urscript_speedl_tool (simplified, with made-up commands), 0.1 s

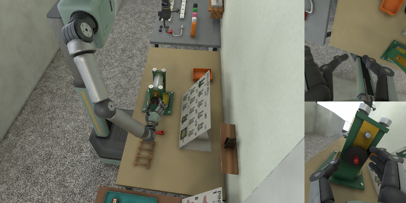R -35 1144 888, 17 0 99, 86 -50 -14, 73, tips 0 -45 145, 23 44 147, 0 45 147, -23 44 147. L 51 953 1412, -1 100 -1, 17 0 -99, 34, tips 0 27 145, 23 -103 129, 0 -25 147, -23 -101 131. Base. Camera 1277, -4 78 62, 100 5 0

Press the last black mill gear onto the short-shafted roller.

right: speedl(in_tool([0.101, 0.068, -0.130, 0.30, -0.53, 0.00]), a=5)
right: rq_move(103)
right: set_thumb([0.000, 0.000, 0.000])
right: set_index([0.000, 0.000, 0.000])
right: set_middle([0.000, 0.000, 0.000])
right: set_ring([0.000, 0.000, 0.000])
left: speedl(in_tool([0.000, 0.000, 0.000, 0.00, 0.00, 0.00]), a=5)
left: rq_move(185)
left: set_thumb([0.000, 0.000, 0.000])
left: set_index([0.000, 0.000, 0.000])
left: set_middle([0.000, 0.000, 0.000])
left: set_ring([0.000, 0.000, 0.000])
set_base([0.000, 0.000, 0.00])
